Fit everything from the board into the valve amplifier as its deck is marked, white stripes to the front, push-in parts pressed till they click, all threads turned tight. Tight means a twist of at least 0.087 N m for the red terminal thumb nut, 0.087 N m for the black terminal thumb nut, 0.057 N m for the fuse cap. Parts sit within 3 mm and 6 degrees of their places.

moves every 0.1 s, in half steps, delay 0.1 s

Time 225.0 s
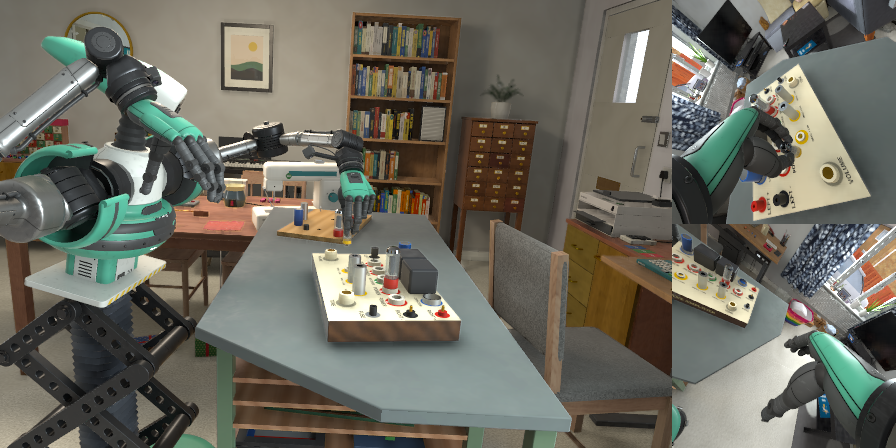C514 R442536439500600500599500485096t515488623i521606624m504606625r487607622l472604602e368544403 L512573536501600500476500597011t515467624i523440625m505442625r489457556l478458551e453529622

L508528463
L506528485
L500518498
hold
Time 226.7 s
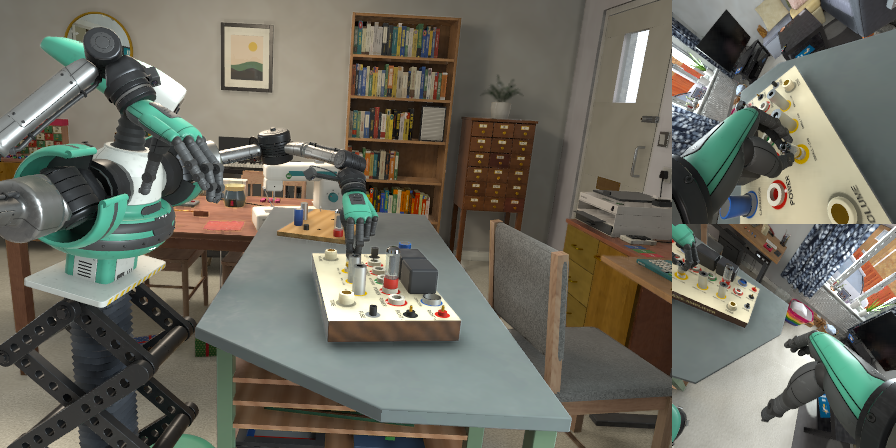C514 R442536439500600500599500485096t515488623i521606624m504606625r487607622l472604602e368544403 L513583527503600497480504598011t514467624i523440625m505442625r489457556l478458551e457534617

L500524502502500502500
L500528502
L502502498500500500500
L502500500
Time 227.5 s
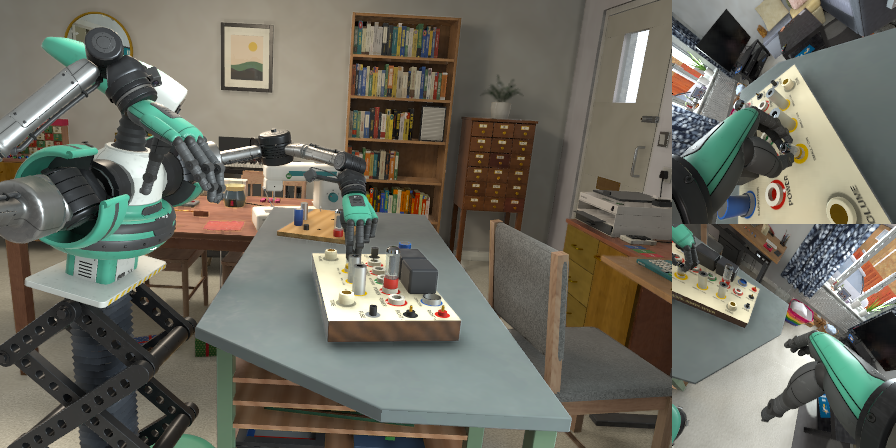C514 R442536439500600500599500485096t515488623i521606624m504606625r487607622l472604602e368544403 L513584527503600497480504598011t514467624i523440625m505442625r489457556l478458551e457534617

Lt503479492i499511496
L500498500502500502500t501491497i500505498m500504498
L500496500t500501500i499500500m500499500
Li499499500
Lt500501500i499498500m500498500
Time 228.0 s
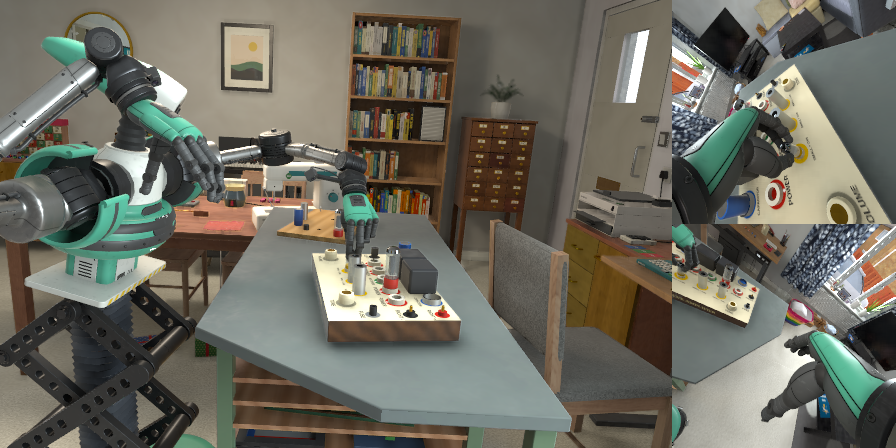C514 R442536439500600500599500485096t515488623i521606624m504606625r487607622l472604602e368544403 L513584527502600498480503598013t514468624i524439625m505441625r489457556l478458551e457534617

L500488502t500501500i500498500m500498500
L500476500t500503500i500496500m500496500
L498460500
L498442500502502500500i500498500m500497500r500502502l500501501
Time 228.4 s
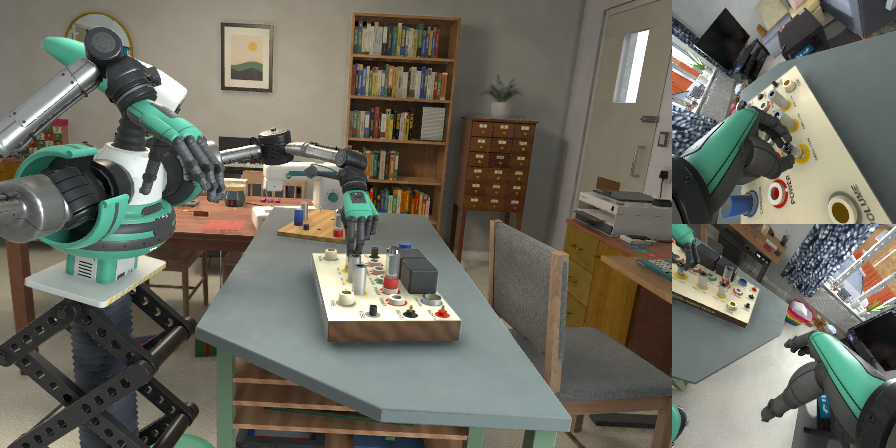C514 R442536439500600500599500485096t515488623i521606624m504606625r487607622l472604602e368544403 L513581527502600497480503598018t513470624i523436625m505438625r489457556l478458551e457533617

L498432500504502501500t501501500r501503504l501502505e498470489
L498432500504500501500m501499500r500501506l500501504e495462485
L498442500t501500500m501499500r500500504l501501506e497470487
L498458500r500500503
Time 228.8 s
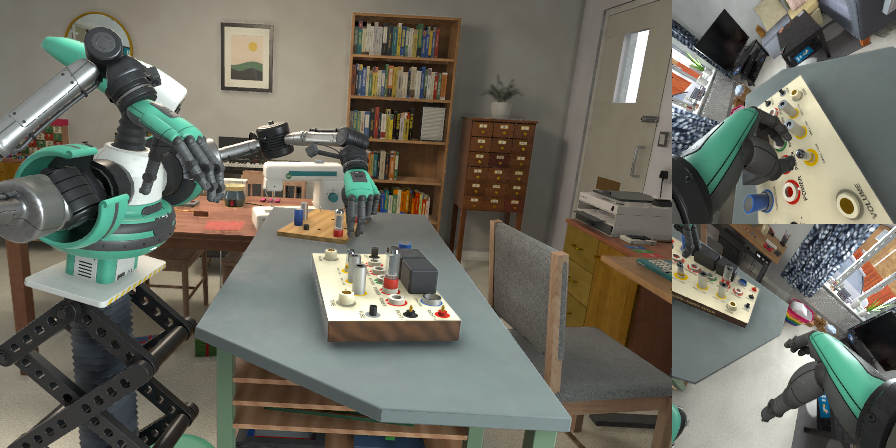C514 R442536439500600500599500485096t515488623i521606624m504606625r487607622l472604602e368544403 L513568527502600499480501598023t514472624i523434625m506435625r490460560l478460554e456528615

L500478500r500500502l501501504
L500492500r500500502l500500502
L500498500r500500502
Lr500500502
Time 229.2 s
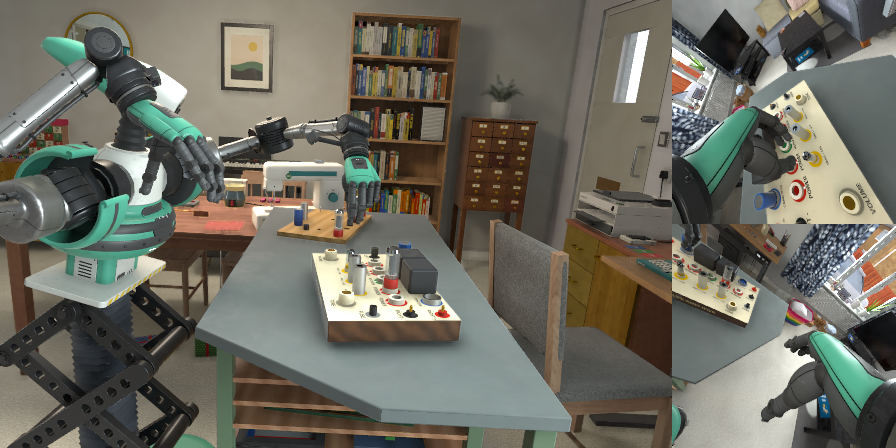C514 R442536439500600500599500485096t515488623i521606624m504606625r487607622l472604602e368544403 L513562527501600500480501598023t514472624i523434625m506434625r490460564l478461559e456525614

hold
Lt500502501i500497501m500501499r500500501
Lt500512502i499485502m499511492
Lt500526502i497472502m499521473
Lt501534499i495468498m500519460
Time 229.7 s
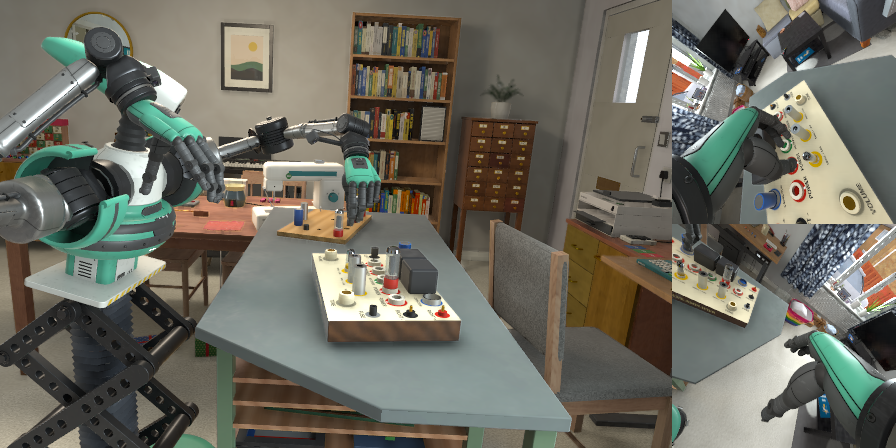C514 R442536439500600500599500485096t515488623i521606624m504606625r487607622l472604602e368544403 L513562527501600500480501598031t514479626i523424627m506442620r490460566l478461559e456525614

Lt501528497i494476496m501509466
Li495488496m501500479
Lm500500490
Lm500501494
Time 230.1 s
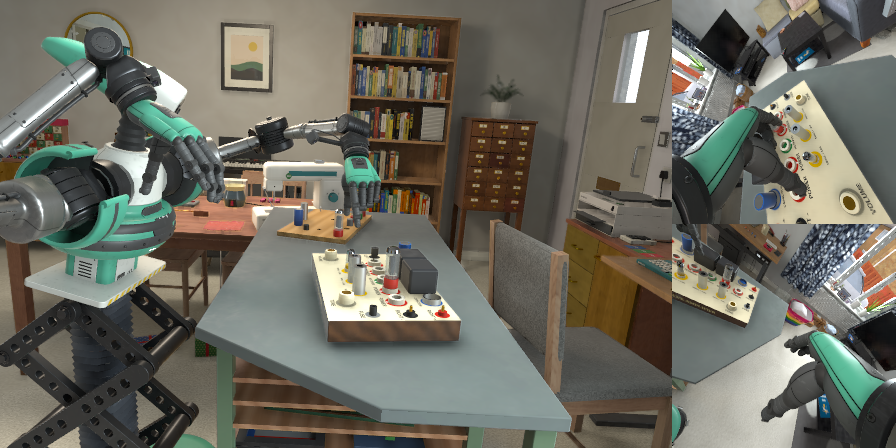C514 R442536439500600500599500485096t515488623i521606624m504606625r487607622l472604602e368544403 L513562527501600500480501598071t515511623i516395624m506456578r490460566l478461559e456525614

hold
L499500506500498500500t500492501i500510502m500500499
L497502522500494500500t500486502i500516502
L496504542500488500500t500484501i500516501
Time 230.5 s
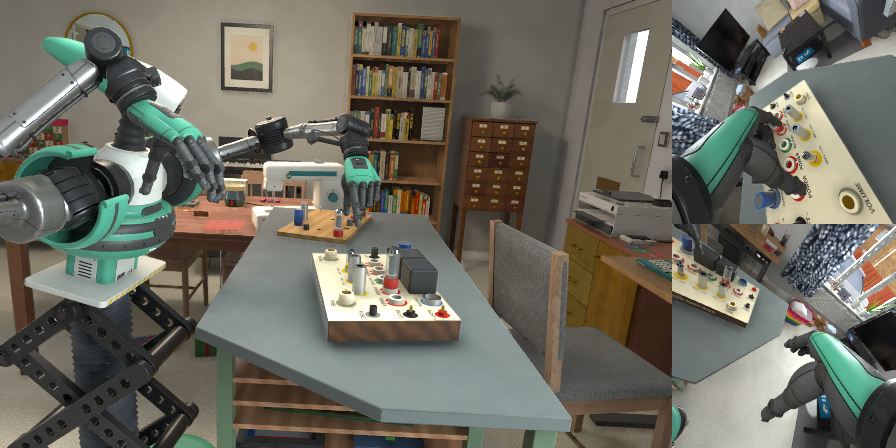C514 R442536439500600500599500485096t515488623i521606624m504606625r487607622l472604602e368544403 L513562527501600500479501598064t515507624i515400625m506457574r490460566l478461559e456525614

L494504564500482500500t500487500i500512500
L491506584500478500500t500489500i500511500
L490510598500474500500t500488500i500512500e448506576
L488512608502470500500t500487500i500511500
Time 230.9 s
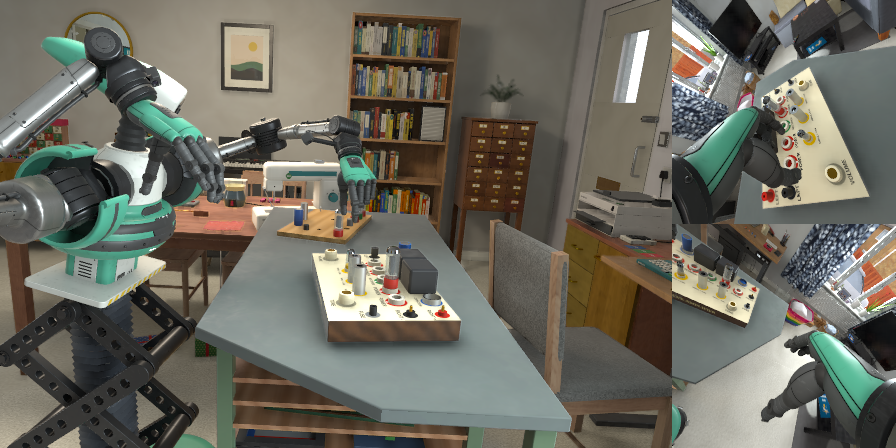C514 R442536439500600500599500485096t515488623i521606624m504606625r487607622l472604602e368544403 L511564542502600499465501594038t515490624i515418626m506456574r490460566l478461559e450527625

L487510610502470500500t500490500i500512500
L487512612500470500500t500491500i500512500
L489510610500470500500t500491500i500511500
L489510610500470502500t500490500i500506500e433526552
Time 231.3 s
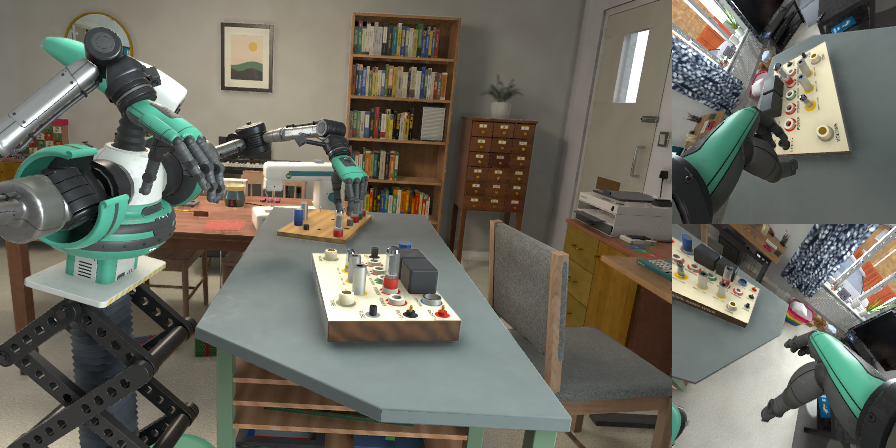C514 R442536439500600500599500485096t515488623i521606624m504606625r487607622l472604602e368544403 L508566566502600499445502584018t515477625i516433626m506456574r490460566l478461559e437531641

L489510610502468502500t500498499i500504499
L487510610502468500500t500492498i501511497m500500498r500500499l501500499
L487512610502470500500t500497500i500501500m501500500r500500501l501500500
L489510612500470500500t500494499i500505499m500500499r500500499
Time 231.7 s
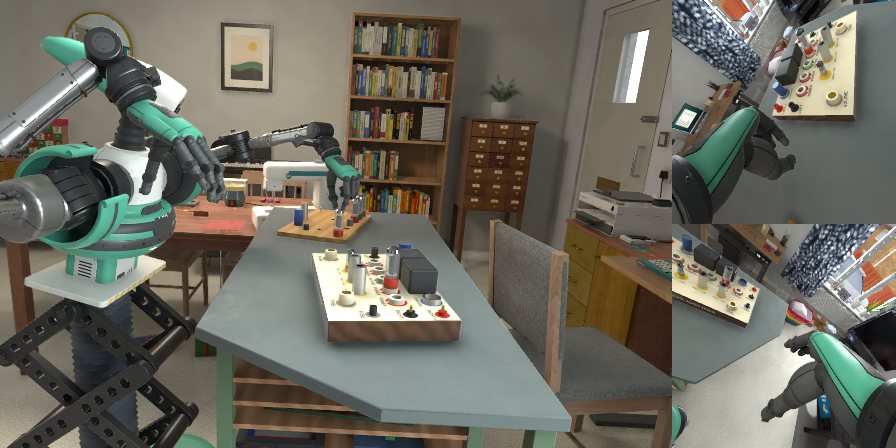C514 R442536439500600500599500485096t515488623i521606624m504606625r487607622l472604602e368544403 L506569590502600500427502568004t515469623i516443624m506456573r490460565l479461559e422539652

L489512610500470500500t500503501i499495501m500500501r500500501
L489510610500470500500t499501501
L489510610502470502500
L489510610502470500500
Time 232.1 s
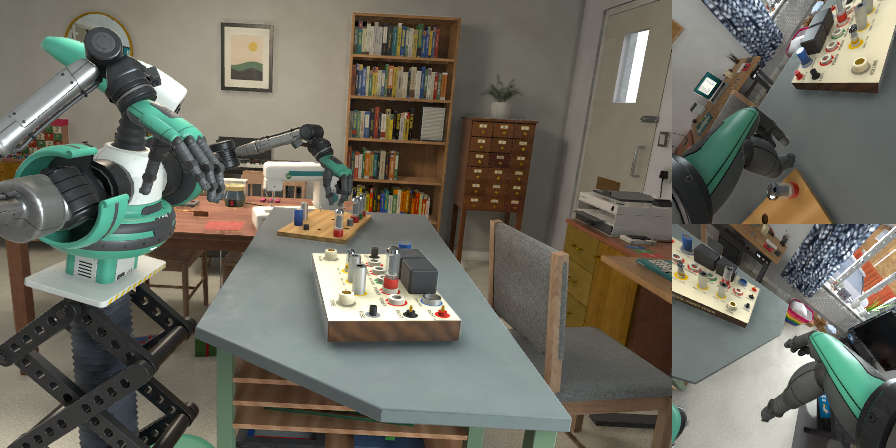C514 R442536439500600500599500485096t515488623i521606624m504606625r487607622l472604602e368544403 L503571614502600499414502550006t515469624i516439625m506456574r490460566l479461559e409547657

L487512610502468500500
L487510610500468500500e463530502
L489510610500470500500e471528502
L489510610500470500500e473522500
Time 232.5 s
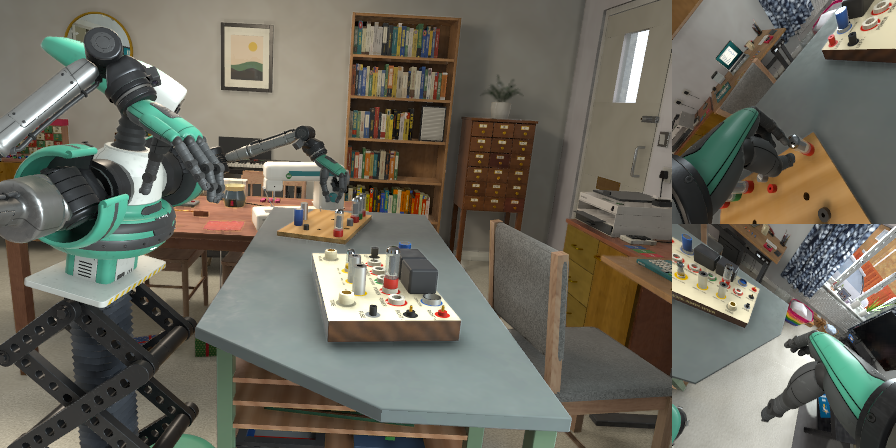C514 R442536439500600500599500485096t515488623i521606624m504606625r487607622l472604602e368544403 L500574638502600499404502529006t515468625i515439625m506456574r490460566l479461559e400553658

L489512610502470500500e480516499
L489510610502470500500
L489512610500468500500
L489510610500468500500
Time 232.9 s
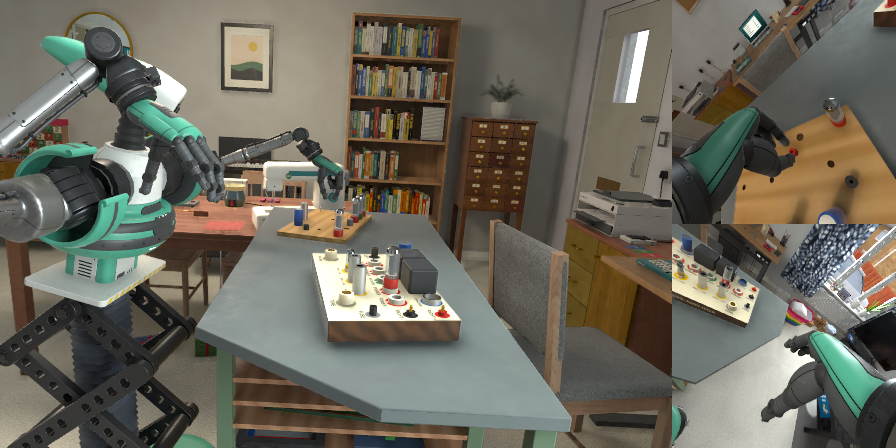C514 R442536439500600500599500485096t515488623i521606624m504606625r487607622l472604602e368544403 L498576662501600500400501507006t515468625i515438625m506456574r490460566l479461559e395557658

L489510610500470500500
L489510610502470500500e504502499
L489512610502468500500
L490512608500468500500
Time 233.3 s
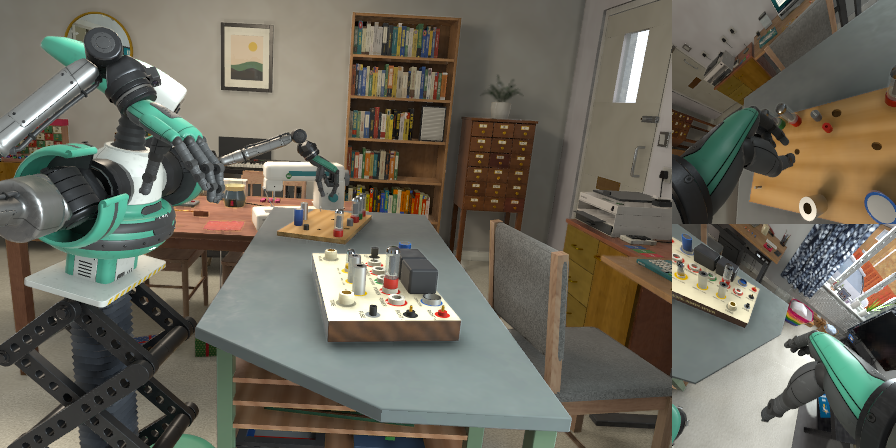C514 R442536439500600500599500485096t515488623i521606624m504606625r487607622l472604602e368544403 L495579685501600499401501484006t515468625i515438625m506456574r490460566l479461559e395557658

L490514608500470500500
L490516608502470498500
L490520606502470498500
L492528597502472500500
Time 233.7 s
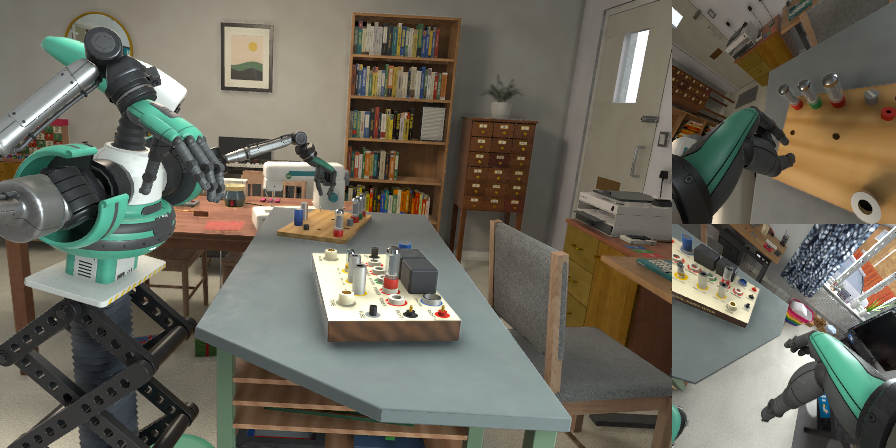C514 R442536439500600500599500485096t515488623i521606624m504606625r487607622l472604602e368544403 L492583709501600499408501462006t515468625i515438625m506456574r490460566l479461559e399554658

L496534579502478500500
L497536557502484498500
L499534531502490498500
L501526513
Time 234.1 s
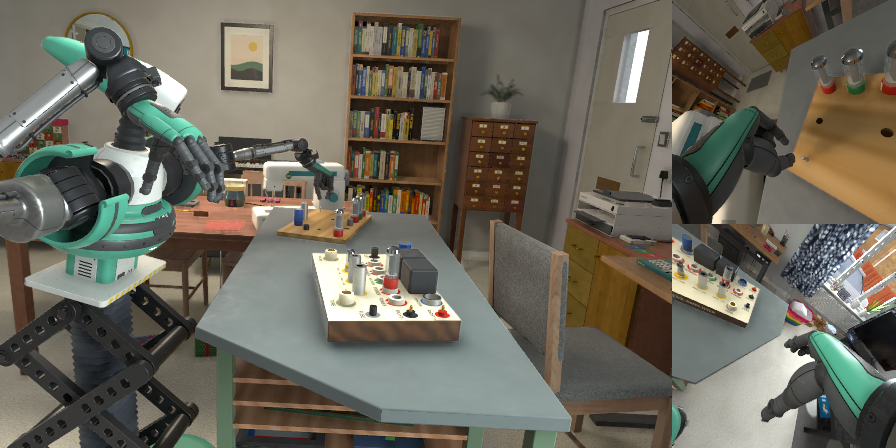C514 R442536439500600500599500485096t515488623i521606624m504606625r487607622l472604602e368544403 L491590724502600499414501448006t515468625i515438625m506456574r490460566l479461559e406550657

L502514502
hold
hold
hold
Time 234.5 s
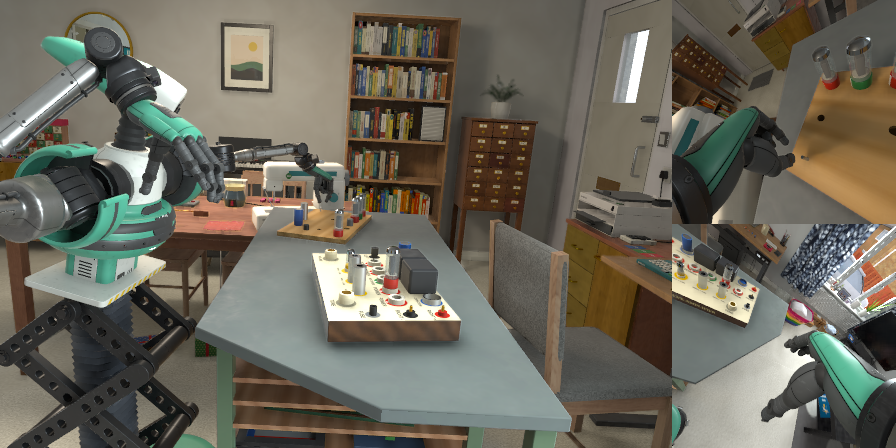C514 R442536439500600500599500485096t515488623i521606624m504606625r487607622l472604602e368544403 L491593725502600500415501448006t515468625i515438625m506456574r490460566l479461559e407550657

L498490491500508500500
L493482484500518500500
L490488479500524500500
L491502477500522500500
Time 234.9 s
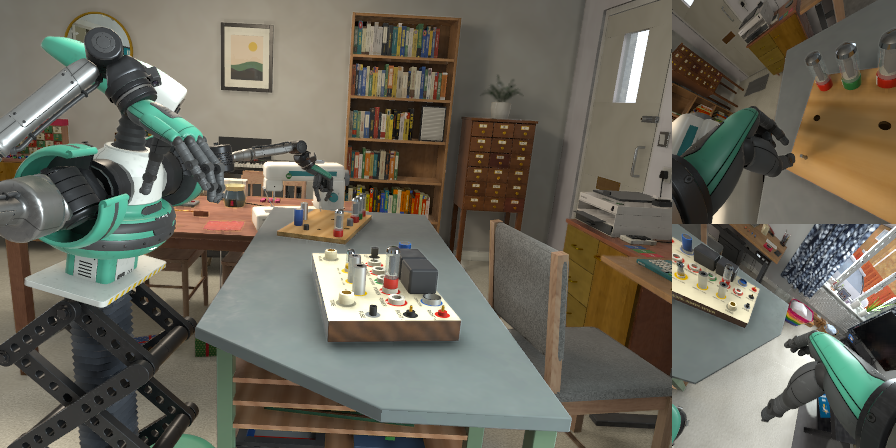C514 R442536439500600500599500485096t515488623i521606624m504606625r487607622l472604602e368544403 L490591723502600500411502455006t515468625i515438625m506456574r490460566l479461559e406550658

L493514484500514500500
L497520495
L500516500
hold
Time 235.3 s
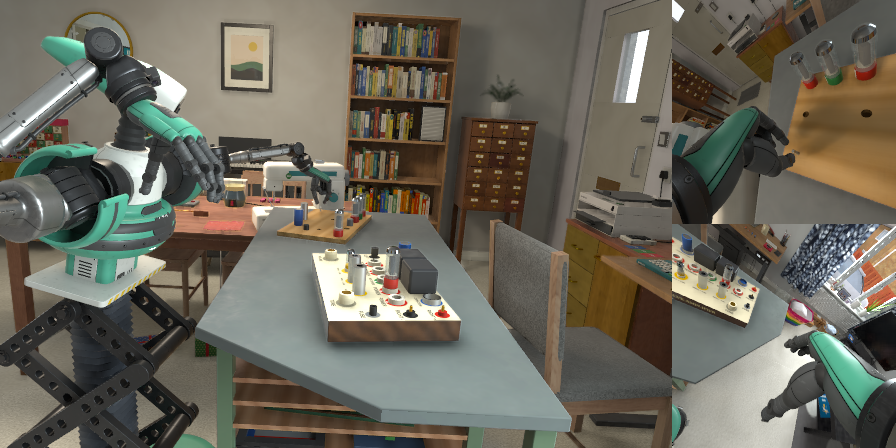C514 R442536439500600500599500485096t515488623i521606624m504606625r487607622l472604602e368544403 L489594720501600500407501463006t515468625i515438625m506456574r490460566l479461559e403552658

hold
hold
L498506500
L498514500t500495499i500502500
L500518500t500493500i500504501
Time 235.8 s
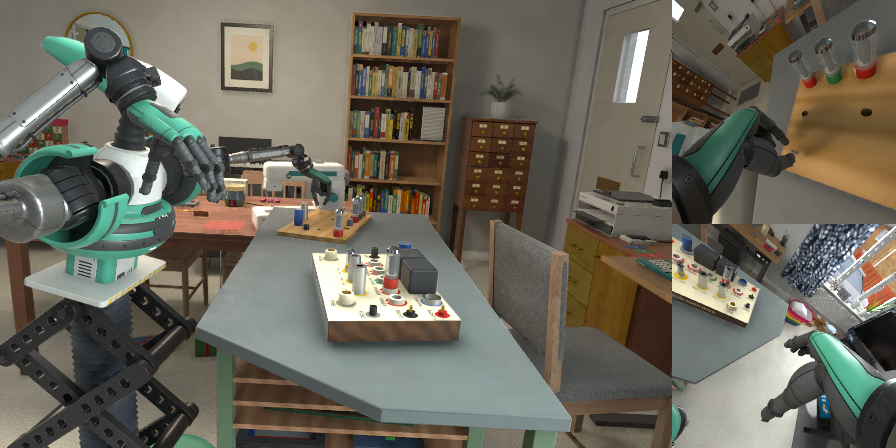C514 R442536439500600500599500485096t515488623i521606624m504606625r487607622l472604602e368544403 L489595720502600500407502463006t515468625i515439625m506456574r490460566l479461559e403552658

L500518500
L500512500t501495500i501505500
L500506500t500495500i501507500
Lt500499499
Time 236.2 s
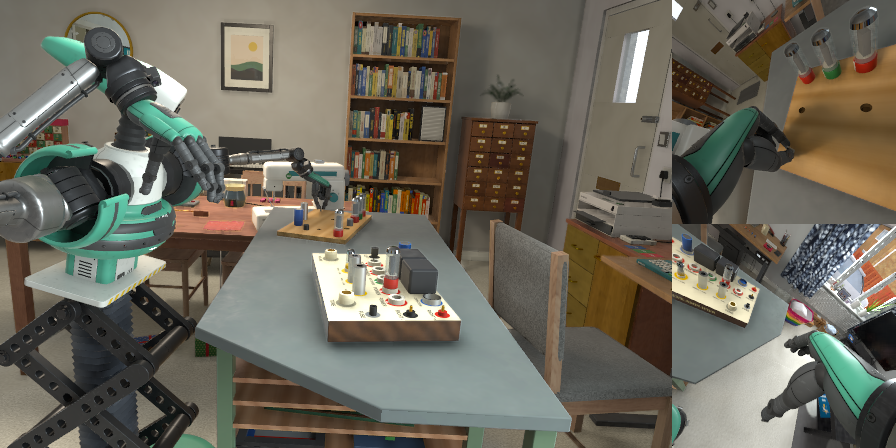C514 R442536439500600500599500485096t515488623i521606624m504606625r487607622l472604602e368544403 L489598720502600500407501463000t515461625i516443626m506456574r490460566l479461559e402552658

L500502500t501495498i501506498m500500499r500500499
Lt501492497i501508497m500500497r500500497l500500497
Lt501490497i501506497
Lt501490497i501508497m500500497r500500497
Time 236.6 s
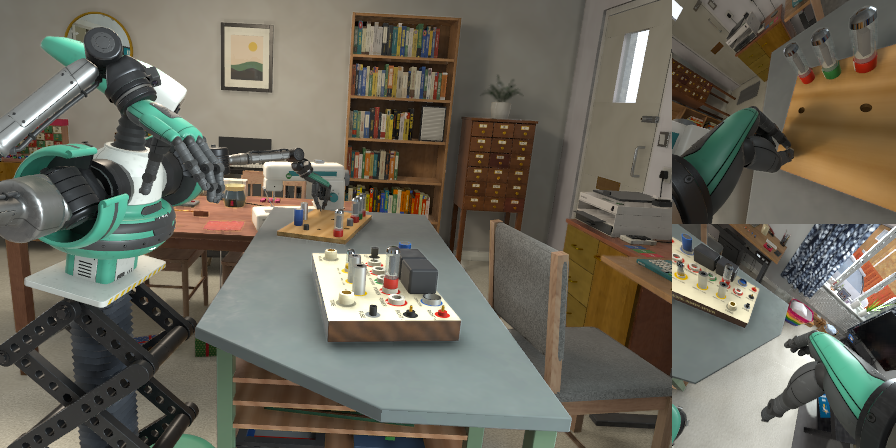C514 R442536439500600500599500485096t515488623i521606624m504606625r487607622l472604602e368544403 L489598720502600500407502463000t515461624i516445626m506456572r490460564l479461558e402552658

Lm500500497r500500497l500500498
Lt501492498m500500497r500500497l501500498
hold
Lm500500497r500499497l500499498
hold
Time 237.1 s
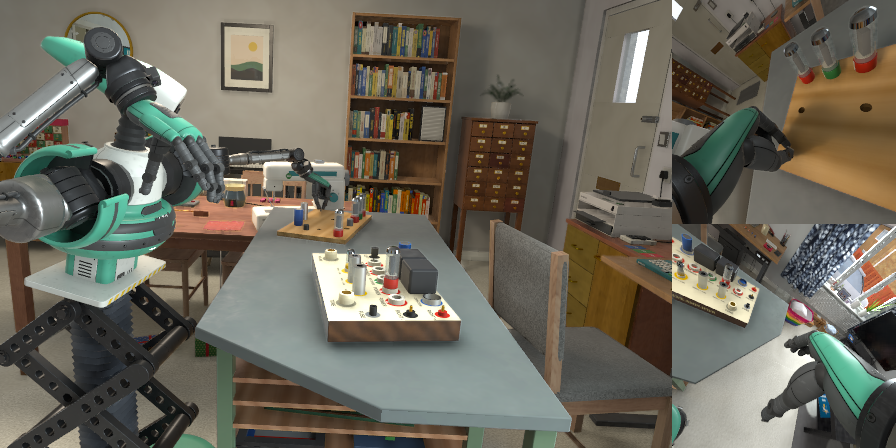C514 R442536439500600500599500485096t515488623i521606624m504606625r487607622l472604602e368544403 L489598720502600500407502463000t515461625i516444626m506456569r490460561l479461555e402552658

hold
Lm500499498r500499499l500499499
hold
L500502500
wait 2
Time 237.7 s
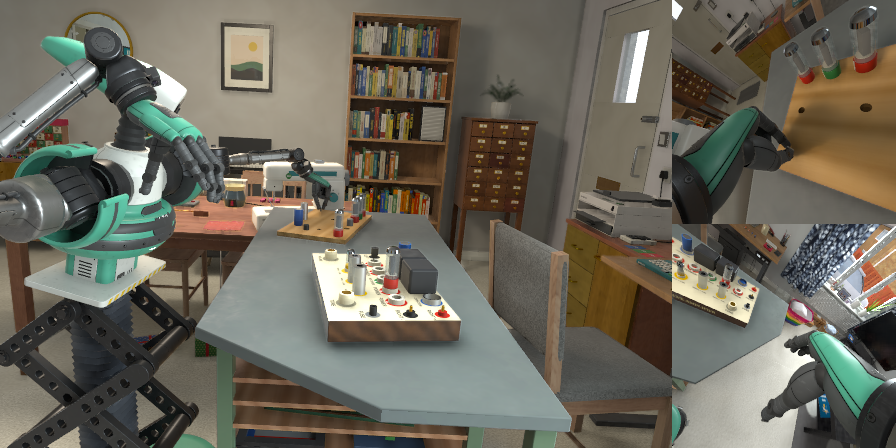C514 R442536439500600500599500485096t515488623i521606624m504606625r487607622l472604602e368544403 L489599720502600500407502463000t515461625i516445626m506455565r490458558l478459553e402552658

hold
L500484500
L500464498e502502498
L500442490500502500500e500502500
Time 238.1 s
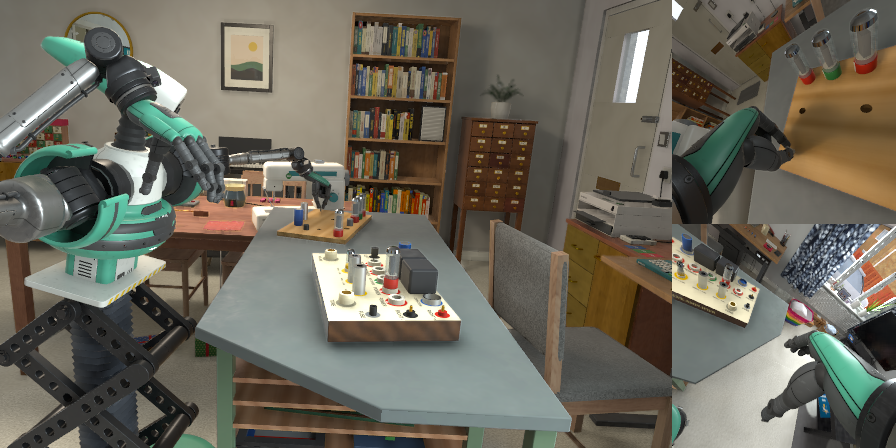C514 R442536439500600500599500485096t515488623i521606624m504606625r487607622l472604602e368544403 L489596720502600500407502463000t515461625i516445626m506455565r490458558l478459553e402552658

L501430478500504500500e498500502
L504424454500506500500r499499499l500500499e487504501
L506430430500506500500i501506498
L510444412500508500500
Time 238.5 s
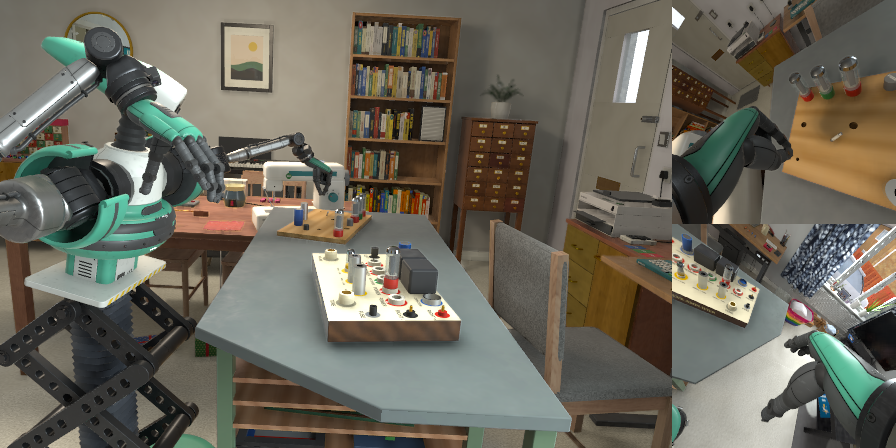C514 R442536439500600500599500485096t515488623i521606624m504606625r487607622l472604602e368544403 L490582713502600500406502466000t515458624i517447625m506455565r490458558l478459552e401553658

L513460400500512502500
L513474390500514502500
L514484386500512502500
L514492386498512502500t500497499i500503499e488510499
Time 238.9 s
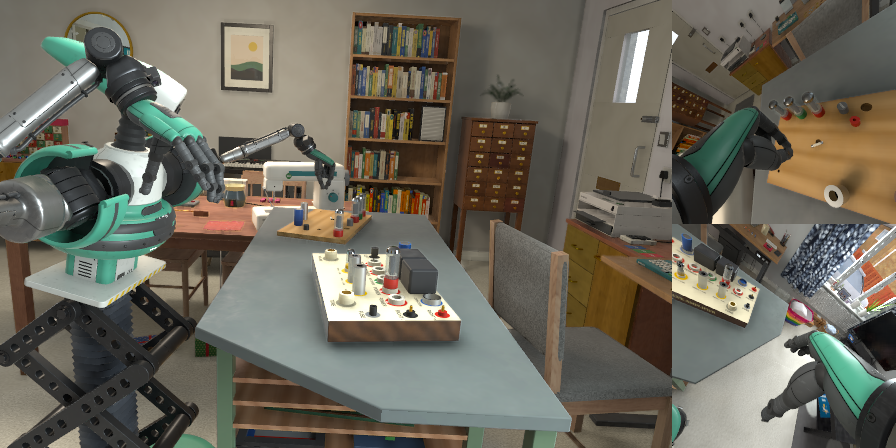C514 R442536439500600500599500485096t515488623i521606624m504606625r487607622l472604602e368544403 L492574691502600501404502474000t515458624i517448625m506455565r490458557l478459552e396556658

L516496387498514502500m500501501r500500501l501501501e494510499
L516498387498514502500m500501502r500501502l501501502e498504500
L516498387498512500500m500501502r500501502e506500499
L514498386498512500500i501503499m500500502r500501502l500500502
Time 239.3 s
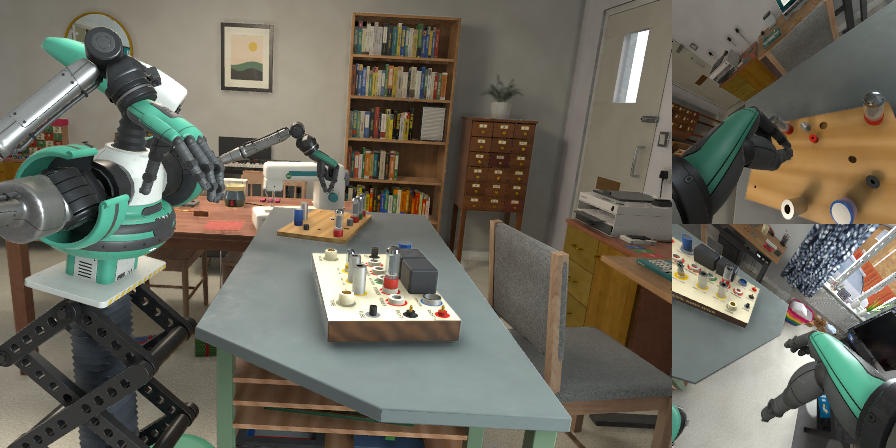C514 R442536439500600500599500485096t515488623i521606624m504606625r487607622l472604602e368544403 L496573668502600501402502482000t515459624i516447625m506456566r490458559l479460553e394557658

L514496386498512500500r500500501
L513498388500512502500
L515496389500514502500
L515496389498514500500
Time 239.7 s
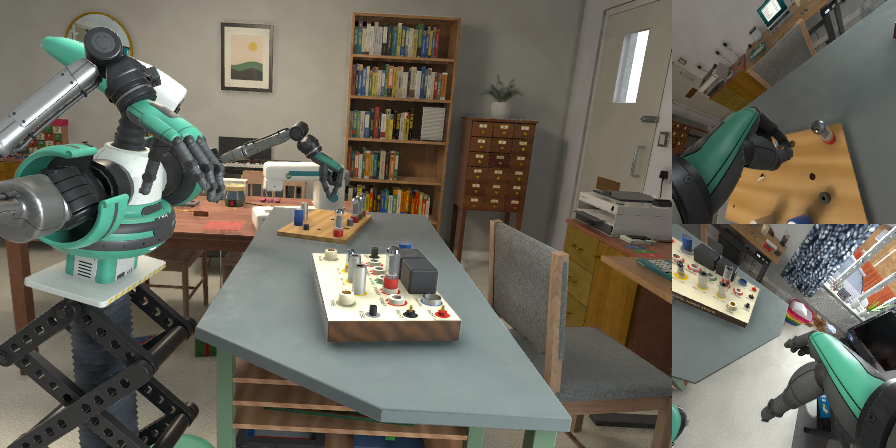C514 R442536439500600500599500485096t515488623i521606624m504606625r487607622l472604602e368544403 L499572643502600501400502491000t515459624i517447625m506456568r490459560l478460555e397555658

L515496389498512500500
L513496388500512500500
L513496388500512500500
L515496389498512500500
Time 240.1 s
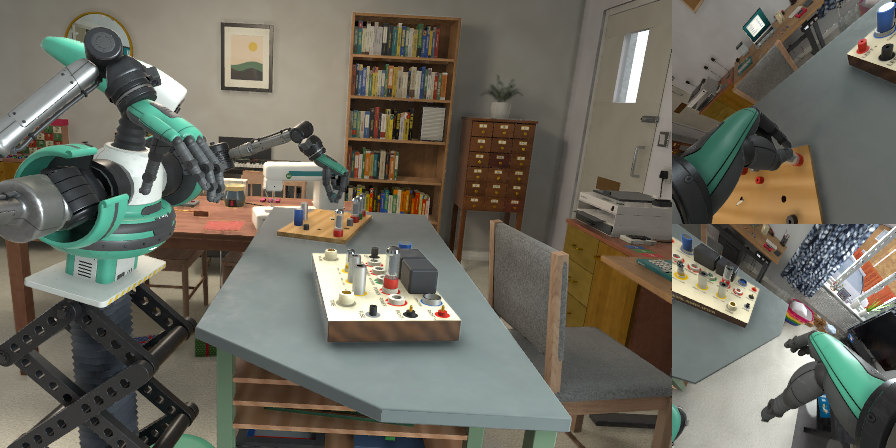C514 R442536439500600500599500485096t515488623i521606624m504606625r487607622l472604602e368544403 L502571619502600501400502501000t515459624i517447625m506456568r490459560l478460555e405550658

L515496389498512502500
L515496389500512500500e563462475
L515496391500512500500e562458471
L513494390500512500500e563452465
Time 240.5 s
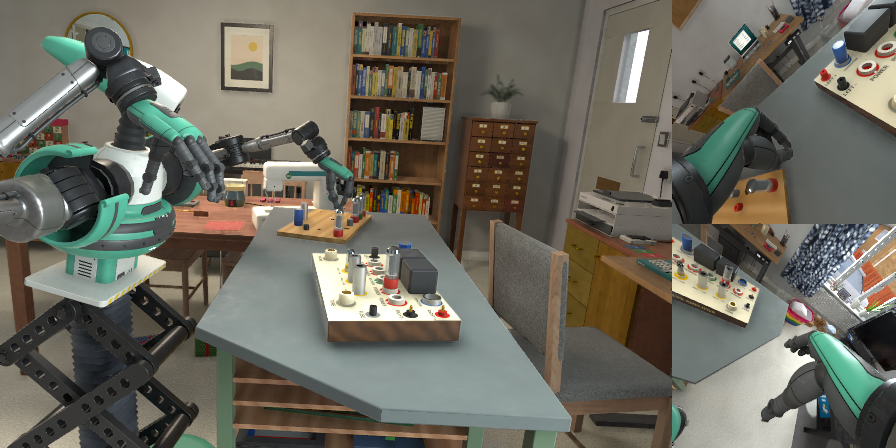C514 R442536439500600500599500485096t515488623i521606624m504606625r487607622l472604602e368544403 L506570595502600501400501509000t515459624i517447625m506456568r490459560l478460555e418543654

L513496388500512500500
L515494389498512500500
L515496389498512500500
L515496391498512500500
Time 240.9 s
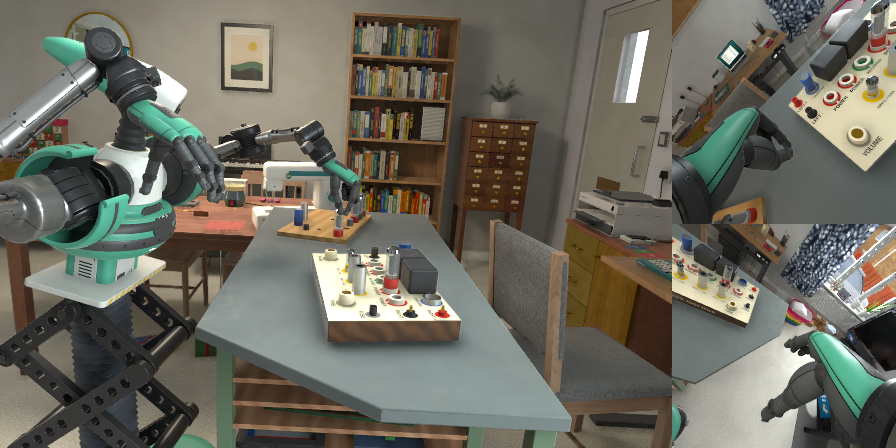C514 R442536439500600500599500485096t515488623i521606624m504606625r487607622l472604602e368544403 L509569571501600500402501518000t515459624i517447625m506456568r490459560l478460555e432533645

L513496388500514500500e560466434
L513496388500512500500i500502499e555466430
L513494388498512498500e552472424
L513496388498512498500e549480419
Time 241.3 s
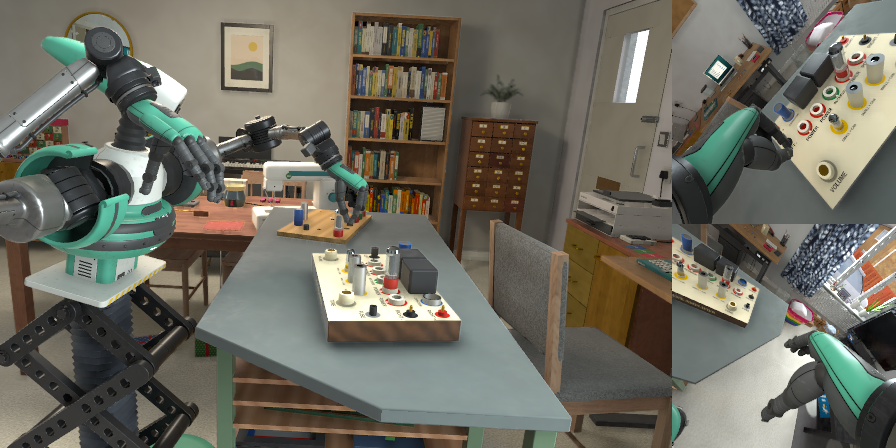C514 R442536439500600500599500485096t515488623i521606624m504606625r487607622l472604602e368544403 L512568547501600501404501527000t515459624i517447625m506456568r490459560l478460555e446526631

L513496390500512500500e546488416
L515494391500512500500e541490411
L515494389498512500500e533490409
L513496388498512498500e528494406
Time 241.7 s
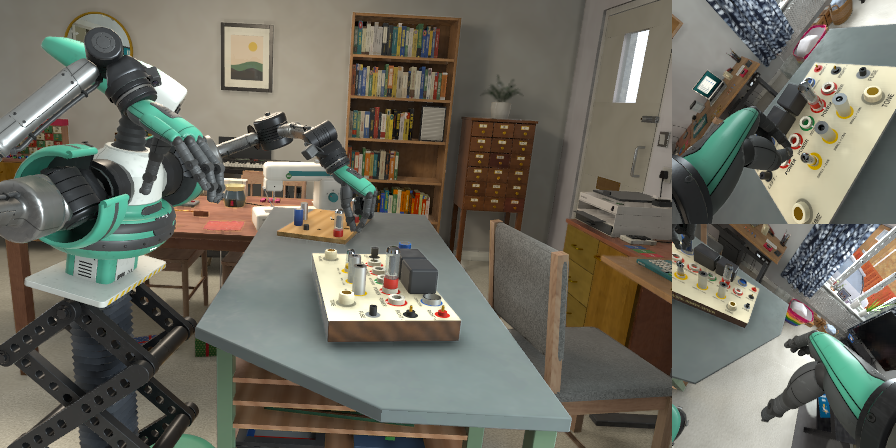C514 R442536439500600500599500485096t515488623i521606624m504606625r487607622l472604602e368544403 L516567523501600501407500536000t515459624i517447625m506456568r490459560l478460555e456522612

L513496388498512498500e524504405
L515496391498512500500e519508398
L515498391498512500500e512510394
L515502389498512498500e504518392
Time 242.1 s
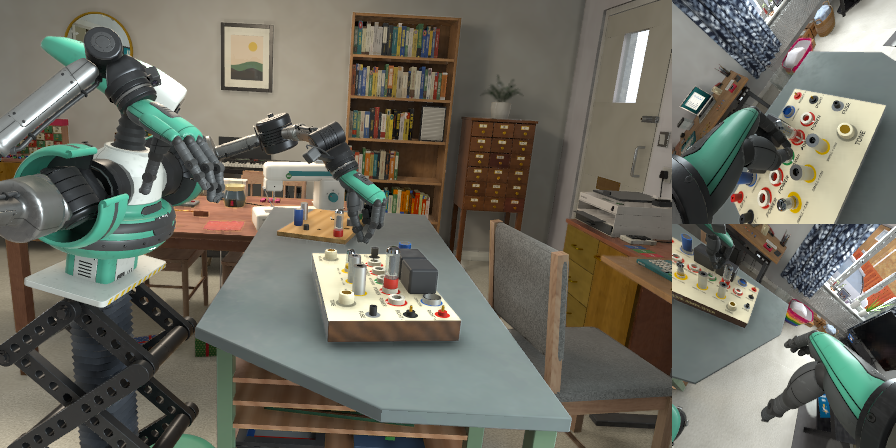C514 R442536439500600500599500485096t515488623i521606624m504606625r487607622l472604602e368544403 L519567499501600500410500544000t515459624i517447625m506456568r490459560l478460555e461522591

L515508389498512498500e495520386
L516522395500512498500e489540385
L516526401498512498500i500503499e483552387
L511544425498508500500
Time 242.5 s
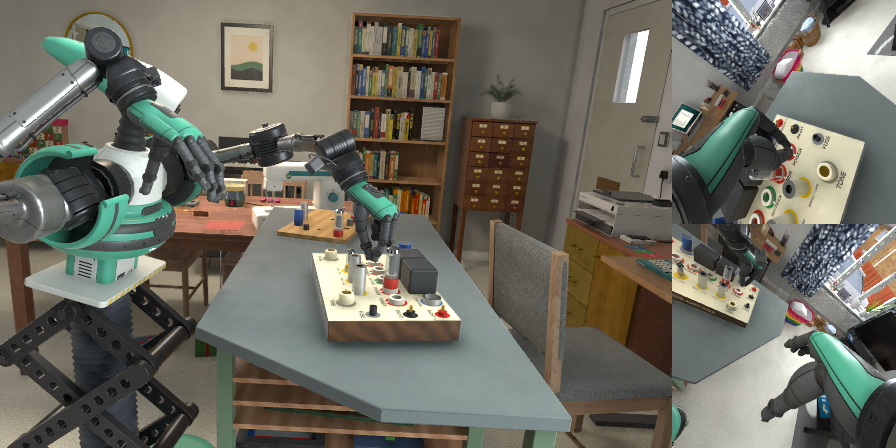C514 R442536439500600500599500485096t515488623i521606624m504606625r487607622l472604602e368544403 L522569476501600501415500552000t515459624i517447625m506456568r490459560l478460555e460528566

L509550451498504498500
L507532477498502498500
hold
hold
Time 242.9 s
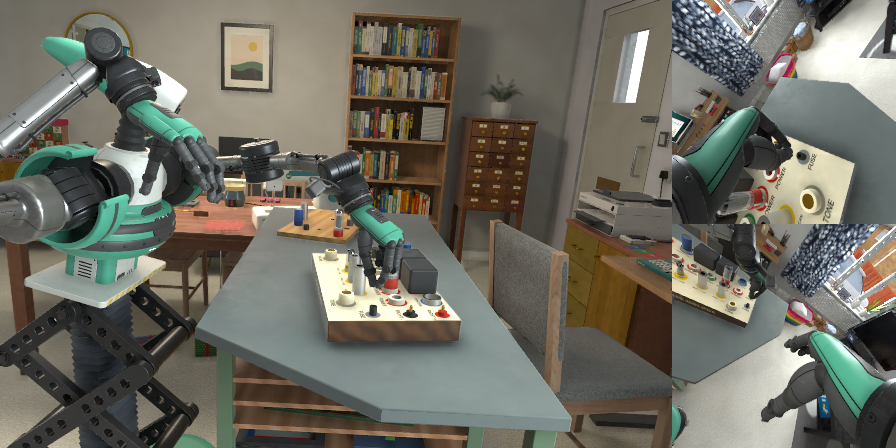C514 R442536439500600500599500485096t515488623i521606624m504606625r487607622l472604602e368544403 L523578466501600500416501555000t515459624i516447625m506456568r490459560l478460555e456536551

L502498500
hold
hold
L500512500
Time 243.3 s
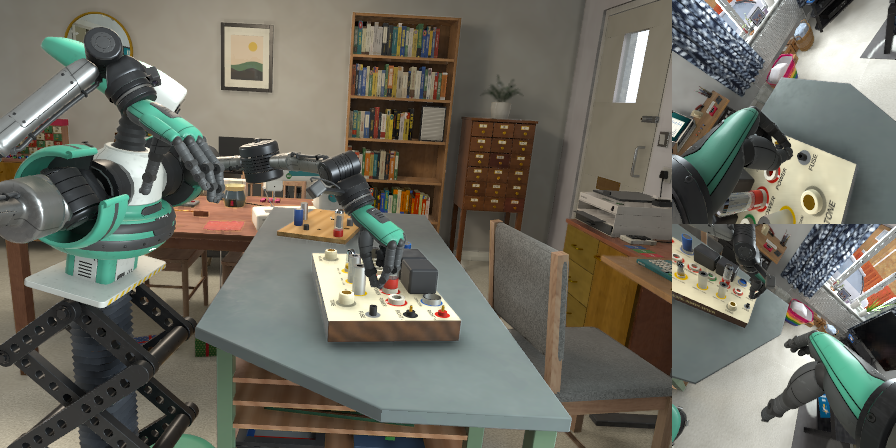C514 R442536439500600500599500485096t515488623i521606624m504606625r487607622l472604602e368544403 L523577466501600500416501555000t515459624i516447625m506456568r490459560l478460555e456537551

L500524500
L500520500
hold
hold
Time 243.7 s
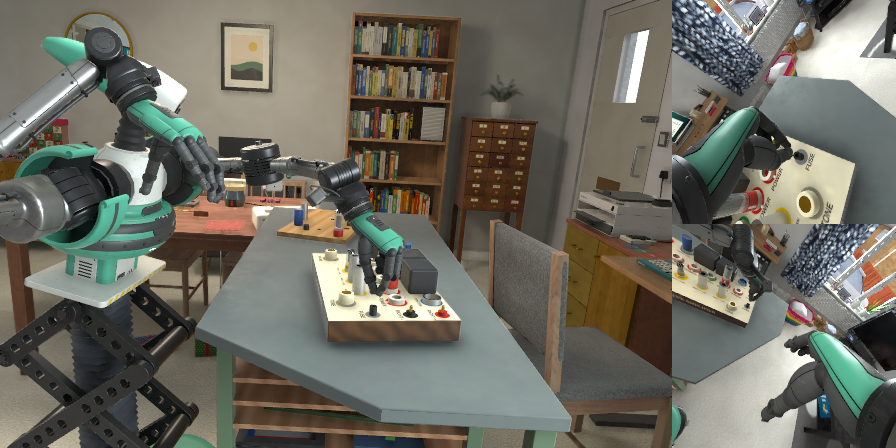C514 R442536439500600500599500485096t515488623i521606624m504606625r487607622l472604602e368544403 L524581466501600500417501555000t515459624i516447625m506456568r490459560l478460555e457538551

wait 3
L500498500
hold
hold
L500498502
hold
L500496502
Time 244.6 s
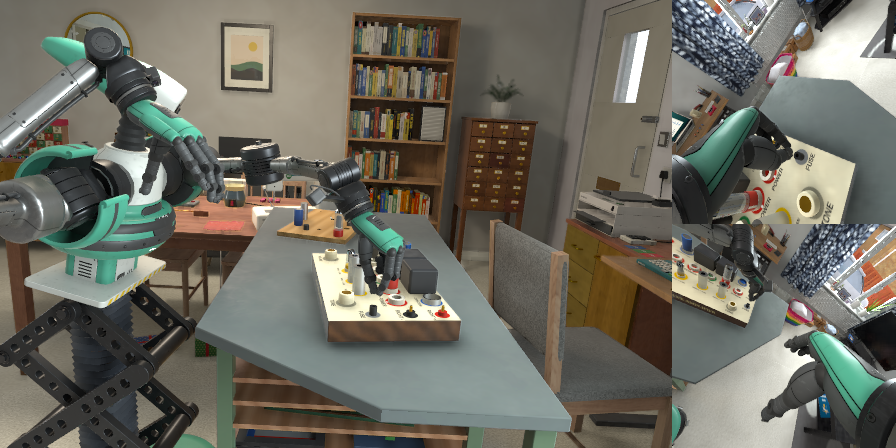C514 R442536439500600500599500485096t515488623i521606624m504606625r487607622l472604602e368544403 L524581466501600500416501555000t515459624i516447625m506456568r490459560l478460555e457538551

L497490503t500502499i500498500m500500502r500500502l501500501
L497480505t500511500i499490501m500501504l501501503
L493464511t500516500i498485500m500501504r500499503l501501504
L491452514t500514501i499487500m500501504r500500502l500501503
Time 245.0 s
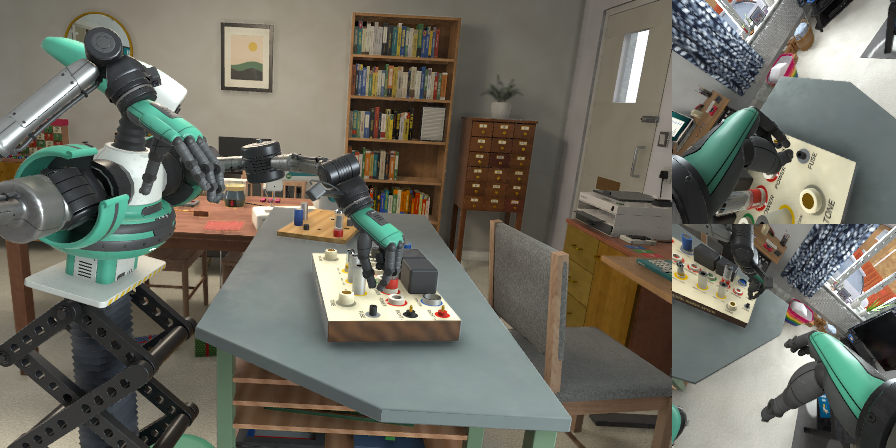C514 R442536439500600500599500485096t515488623i521606624m504606625r487607622l472604602e368544403 L523578467501600500416501555001t515464624i516441625m506456571r490459562l479460557e457537552

L492446519m500500502r500500502
L492448517m500500502l500500501
L493458513r500501501e499476512
L494472509r500501501e498478508
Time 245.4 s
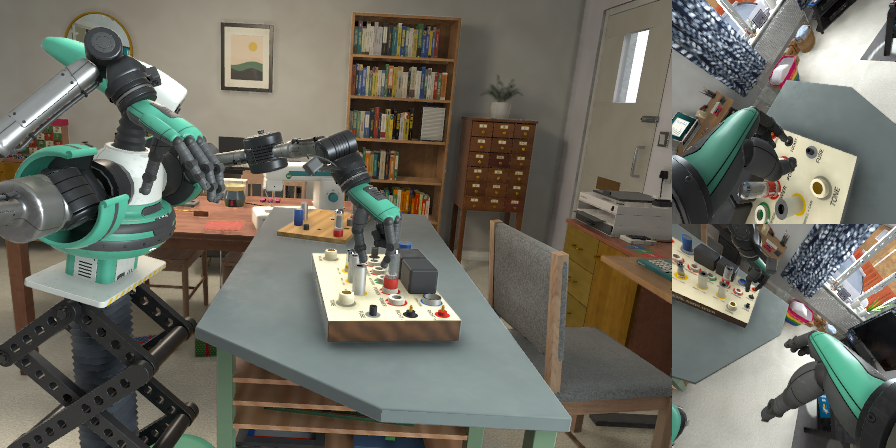C514 R442536439500600500599500485096t515488623i521606624m504606625r487607622l472604602e368544403 L521567470502600500416502555016t515475625i515431625m507457574r490458564l478461559e458532556

hold
L500496502r500501501
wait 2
Lt500501500i499498501
Lt500509501i499489502
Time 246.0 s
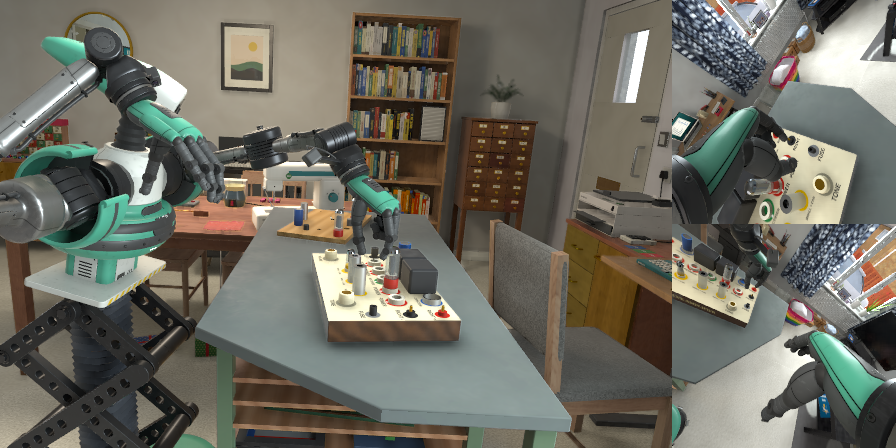C514 R442536439500600500599500485096t515488623i521606624m504606625r487607622l472604602e368544403 L521565471501600500416501555017t515476625i515431625m507457574r490460566l478461559e458529558

Lt500522501i499477501
Lt500530499i500470498
Lt501527497i501476496
hold
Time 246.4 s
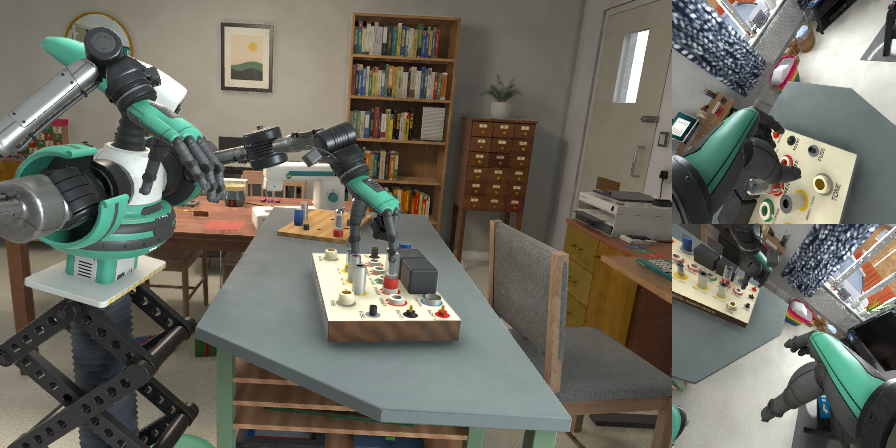C514 R442536439500600500599500485096t515488623i521606624m504606625r487607622l472604602e368544403 L521565471501600500416501555048t515496626i514408627m507457574r490460566l478461559e458529558

Li501495499
hold
Lt500501500
Lt500497501i500501500
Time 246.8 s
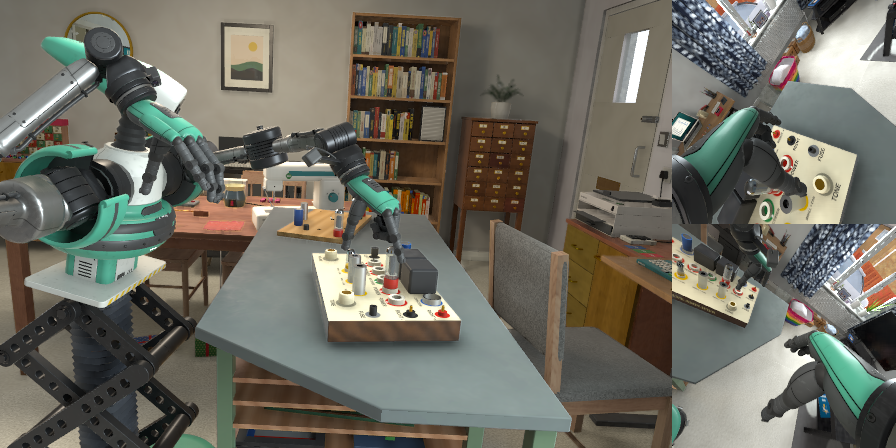C514 R442536439500600500599500485096t515488623i521606624m504606625r487607622l472604602e368544403 L521565471501600500416501555071t516511623i515394624m507457574r490460566l478461559e458529558

L500498500t500487502i500506502
Lt500485500i500511501
Lt500486496i500515498
Lt499490491i499512496
